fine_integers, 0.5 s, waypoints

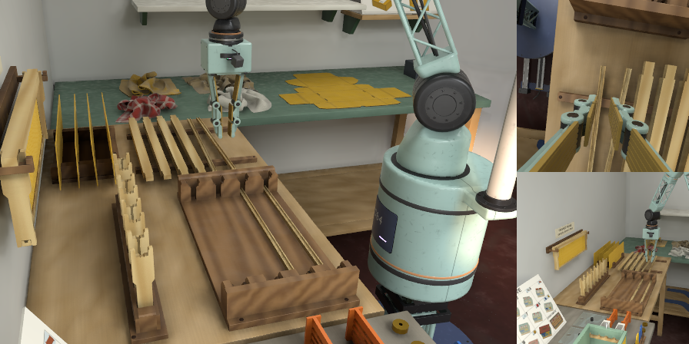R 527 -242 117, 0 2 -100, 99 11 1, 22. Base. Camera 743 1097 621, -21 -88 -42, -98 21 4
52714,-24191,11694,-20844,-23322,-325,2211,0,0,0

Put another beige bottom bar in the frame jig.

53875,-38950,7877,-20832,-23514,53,2210,3,2,2
